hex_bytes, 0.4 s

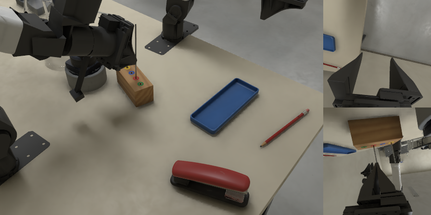R -68 450 611, 63 46 63, -70 -2 72, 2. L 282 427 807, 2 100 2, 60 -3 80, 75. Camera 555, 0 70 72, 100 0 0

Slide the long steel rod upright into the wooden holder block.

83C7FF8118037DE7FBFFF800800800800800800000
